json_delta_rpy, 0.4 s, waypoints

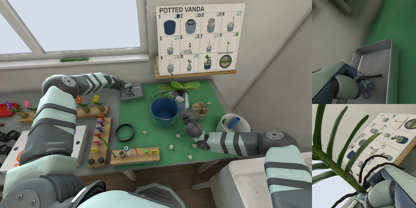R 530 61 1053, 22 93 31, 95 -28 16, 0, tips 10 33 104, 15 39 104, 5 38 52, -9 37 47. L 653 345 819, 0 -1 -100, -98 18 0, 0, tips 13 -53 96, 19 -40 104, 4 -31 100, -9 -36 46. Base. Head 15 51. Camera 129 21 1445, 60 16 -78, 25 -97 0

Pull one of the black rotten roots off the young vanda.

{"right": {"position": {"x": -2.1, "y": -3.6, "z": 0.0}, "rotation": {"roll": -1.1, "pitch": 0.3, "yaw": 2.5}, "thumb": {"thumb_x": 7.5, "thumb_y": 21.1, "thumb_z": -9.1}, "index": {"index_x": 3.2, "index_y": -14.6, "index_z": -7.6}, "middle": {"middle_x": 0.0, "middle_y": 0.0, "middle_z": 0.8}, "ring": {"ring_x": 0.0, "ring_y": 0.0, "ring_z": 0.1}}, "left": {"position": {"x": 0.4, "y": -0.7, "z": 0.5}, "rotation": {"roll": -0.3, "pitch": 0.4, "yaw": 0.0}, "thumb": {"thumb_x": 0.0, "thumb_y": 11.0, "thumb_z": 6.0}, "index": {"index_x": -1.0, "index_y": 1.0, "index_z": 0.0}, "middle": {"middle_x": 1.0, "middle_y": -7.0, "middle_z": 4.0}, "ring": {"ring_x": 0.0, "ring_y": -0.1, "ring_z": 0.7}}, "base": {"forward": -0.5, "left": 0.2, "turn_left": 0.0}}
